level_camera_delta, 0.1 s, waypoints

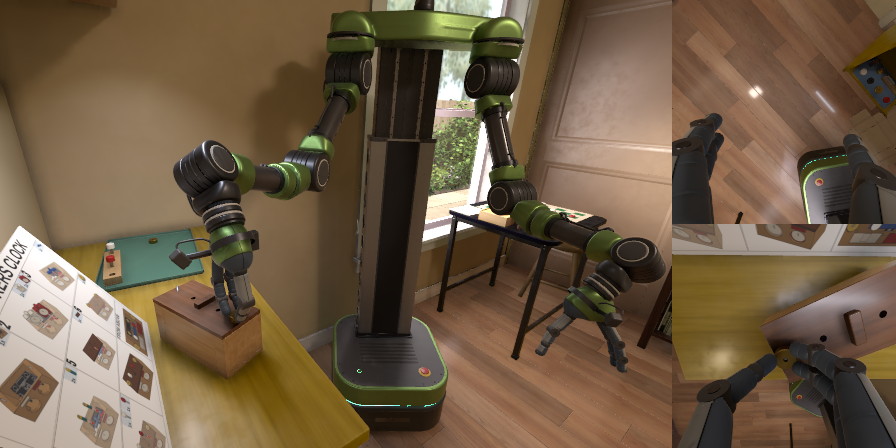R -159 324 456, 0 100 1, -64 -1 77, 14, tips 0 -16 145, 12 14 147, -12 16 146. L 548 492 554, -6 97 -23, -97 0 24, 126, tips 0 75 145, 12 -74 147, -12 -74 147. Base. Camera 1258, 1 34 94, 100 -3 0

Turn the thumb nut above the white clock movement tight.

R501502500498590501499t500501500i500499499m500498500 L499500500 B500500501
